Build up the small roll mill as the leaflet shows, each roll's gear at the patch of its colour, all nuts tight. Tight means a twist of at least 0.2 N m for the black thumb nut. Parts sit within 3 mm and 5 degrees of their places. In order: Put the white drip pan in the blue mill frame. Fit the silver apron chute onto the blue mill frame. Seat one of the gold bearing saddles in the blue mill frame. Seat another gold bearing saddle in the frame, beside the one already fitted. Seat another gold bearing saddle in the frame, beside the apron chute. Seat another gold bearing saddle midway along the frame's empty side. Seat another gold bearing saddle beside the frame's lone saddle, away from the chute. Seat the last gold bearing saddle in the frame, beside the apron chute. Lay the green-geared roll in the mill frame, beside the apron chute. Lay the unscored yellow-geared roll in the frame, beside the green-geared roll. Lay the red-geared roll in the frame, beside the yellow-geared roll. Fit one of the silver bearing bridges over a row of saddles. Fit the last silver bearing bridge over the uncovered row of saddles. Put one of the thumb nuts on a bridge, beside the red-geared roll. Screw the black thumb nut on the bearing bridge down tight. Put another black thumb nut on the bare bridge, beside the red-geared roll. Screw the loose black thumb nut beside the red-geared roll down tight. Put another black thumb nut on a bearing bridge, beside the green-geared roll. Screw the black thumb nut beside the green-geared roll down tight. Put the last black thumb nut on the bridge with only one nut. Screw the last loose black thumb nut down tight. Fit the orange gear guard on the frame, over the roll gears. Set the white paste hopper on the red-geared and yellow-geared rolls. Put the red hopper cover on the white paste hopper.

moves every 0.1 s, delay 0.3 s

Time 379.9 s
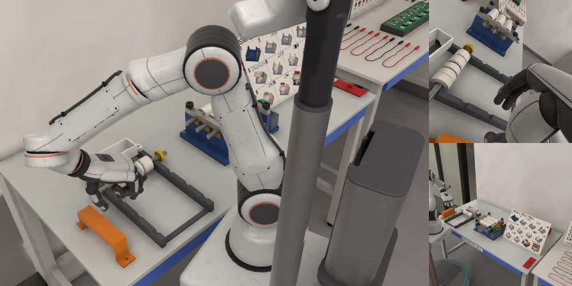C538 R431710444501600502576498565057t522527676i533605678m509606677r486557594l470556584e496593419

R496502498499498501500
hold
R500499501
hold
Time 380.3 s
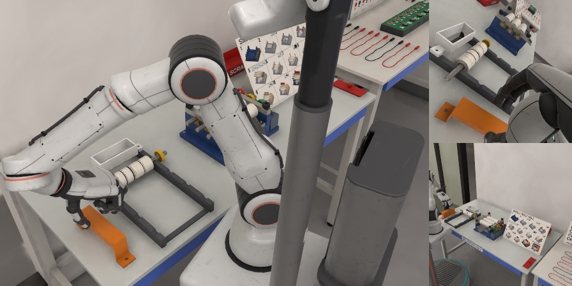C538 R423713437501600501568499573057t522527676i533605678m509606677r486557594l470556584e492595417

R501502501
R502508501
R502514501500499501500
R502518501
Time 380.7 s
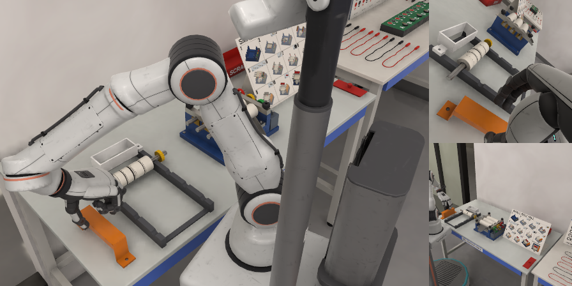C538 R423713437500600500568500573057t522527676i533605678m509606677r486557594l470556584e492595417

R502516500t500505500i500495500m500496500
R501512500
R501507501i500495500m500496500
R501503501t500499500i500499500m500501500
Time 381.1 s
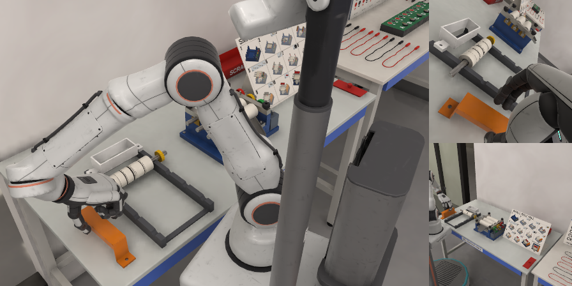C538 R423719437500600500567500574057t522527676i533605678m509606677r486557594l470556584e489596417

Rt500506499i500496499m500497499r500501498l500500499
Rt500501500i500499500m500499500r500501500l500499500
Rt500506500i500497500m500497500r500500499l500500499
Rt501514497i499493499m500493499r500500497l500501497
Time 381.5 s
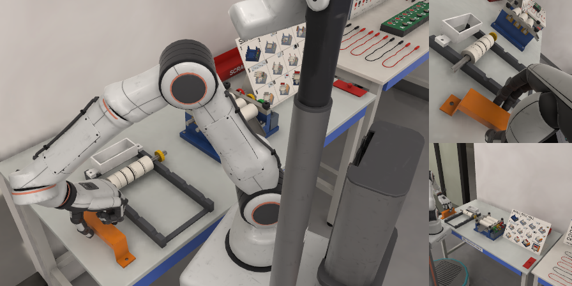C538 R423722437500600500567500574049t522531676i533600678m509602677r486557594l470556584e488597417

Rt499500500i501500500m500500501r500500501l500500501
R502499501t499496501i500502500m500501501
Rt499494501i501503500l500500502
Ri500502500
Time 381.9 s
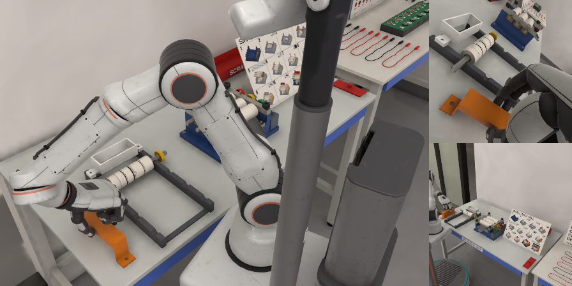C538 R423722437499600500567500574037t522539676i533597678m509597677r486557591l470556582e488597417

Rt500499500
Rt500501500l501500500
Rt500504500i500498500m500497500
Rt500506500i500496500m500495500
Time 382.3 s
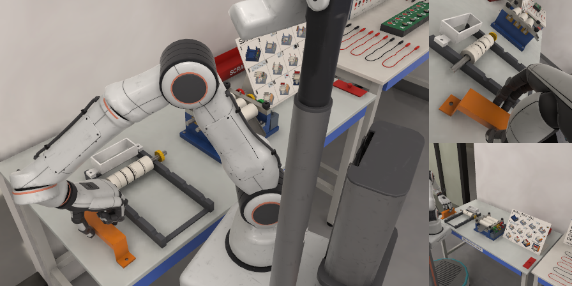C538 R424722437499600500567500574046t521533677i534600678m509600678r486557594l469556584e488597417

Ri500496500m500495500
Rt500499500i500496500m500495500
R501499501t500499500i500495500m500500499
Rt501507499i499498500m500497499r500500499
Rt502520495i499494498m500493497r499500496l500500497
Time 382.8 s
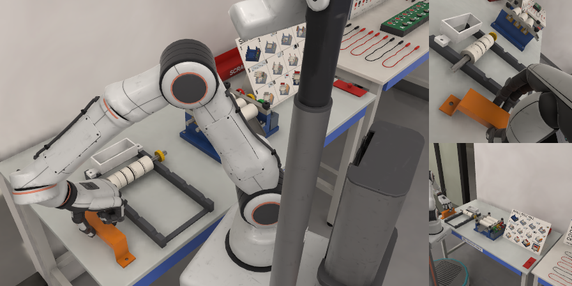C538 R424722437500600500567500574039t521535677i534596678m509595678r486557594l470556585e488597417

Rt503531491i498490496m499487495
R501498501t503531491i499487496m499486495r500500496l501500496
R502489503i498486496m499485494r500500496l501501496
R504479506m500485495r500500496
R511471515r500501496l501501497
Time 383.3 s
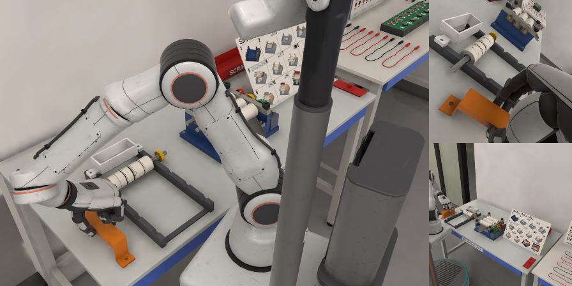C538 R424722437500600500567500574035t522539676i533595678m509595678r486557591l470556582e488597417

R520468524t502529491r500501496l500501497
R525468530
R527469534r500501496l500501497
R529474538
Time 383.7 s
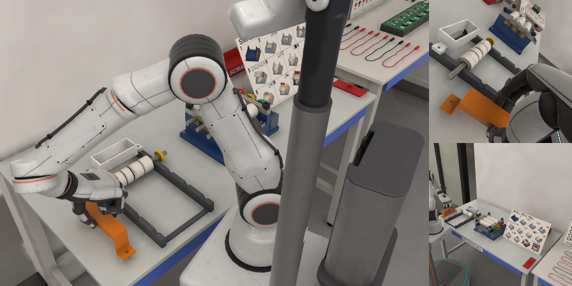C538 R427713442499600500567501574035t522539676i533595678m509595678r486557586l470557578e498592419

R532479541501501499500r499501497l500501497
R533485541
R533487542r499502498l500501498
R533487542
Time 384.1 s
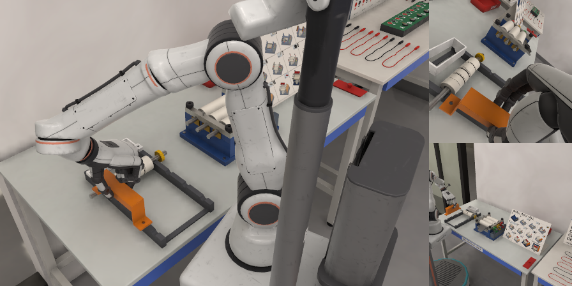C538 R439701457499600499567502574035t521539676i533595678m509595678r486558582l470558574e514588422

R533487542
R533488542502501499500
R533488542
R533487543
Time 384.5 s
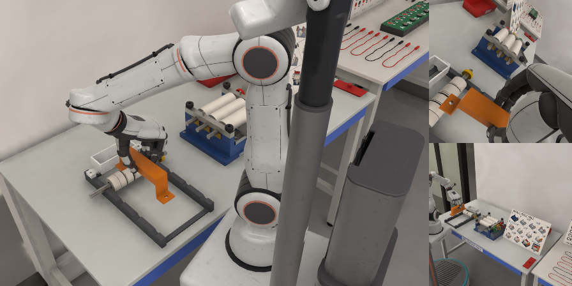C538 R453695475499600499568502574035t521539676i533595678m509595678r485560580l469560572e526587421

R533487542
R533488542502501499500
R533488543
R532488543
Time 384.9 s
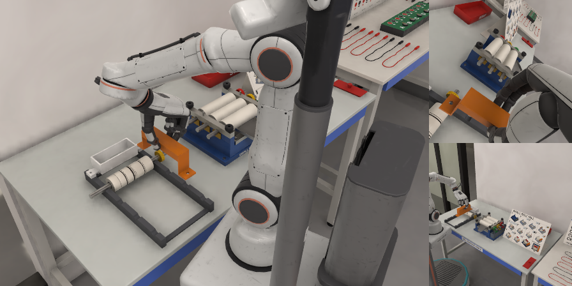C538 R467691493499600499568502573035t521539676i533595678m509595678r485560580l469560572e532588417

R533487543
R533487543502501499500
R533488542
R532491543
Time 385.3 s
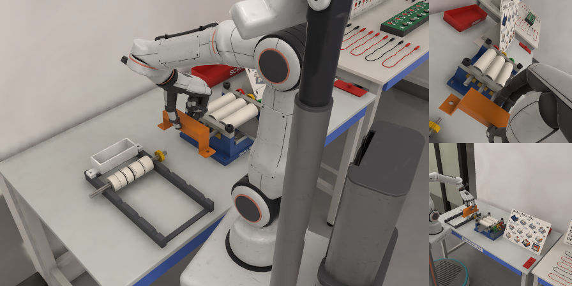C538 R481686512498600499569502573035t521539676i533595678m509595678r485560580l469560572e532588416

R532494543
R533497543
R533498543502501499500
R533498544t501528492i499486497m499484494r500501499
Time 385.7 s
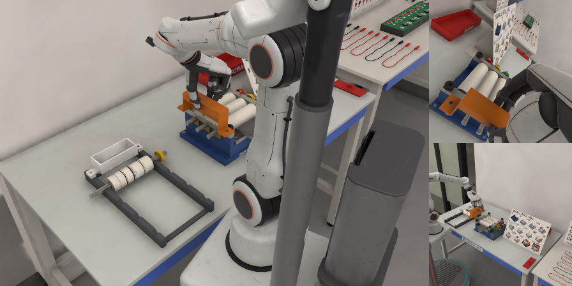C538 R495682530498600498569502572035t521539676i533595678m509595678r485560580l469560572e528587420

R533498543
R533499543
R533499543502501499500
R534499544
